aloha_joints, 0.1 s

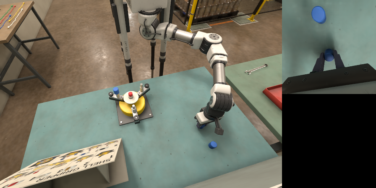R joints -54 87 92 84 93 87 149, 810 121 23, 0 1 -100, 2 -100 -1, 28. Torso joints 642. Base. Camera 998 -224 679, -58 10 -81, 24 97 -5
[-0.939, 1.524, 1.613, 1.461, 1.619, 1.524, 2.595, 0.26, 0.642, 0.000, 0.000, 0.000]

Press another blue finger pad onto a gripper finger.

[-0.939, 1.525, 1.613, 1.461, 1.619, 1.525, 2.595, 0.00, 0.642, 0.000, 0.000, 0.000]
